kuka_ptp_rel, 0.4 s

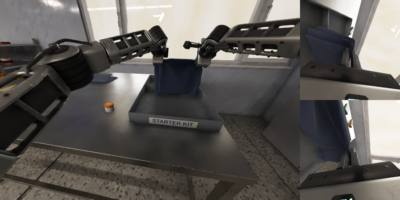R joints 120 16 -118 58 -101 43 -36, 736 -134 237, 88 1 -47, 47 0 88, 8. L joints 108 8 -92 51 -122 59 143, 733 67 238, 88 1 -47, 47 1 88, 8. Torso joints 228. Base. Head 10 30. Camera 129 16 326, 85 15 -50, 17 -98 0

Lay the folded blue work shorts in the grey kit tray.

R: PTP_REL {A1 -0.66, A2 0.31, A3 -0.60, A4 1.02, A5 -1.55, A6 -0.80, A7 1.85}
R: GRIP(5.3)
L: PTP_REL {A1 -0.98, A2 0.10, A3 -0.79, A4 0.89, A5 -1.76, A6 -0.51, A7 2.17}
L: GRIP(5.8)
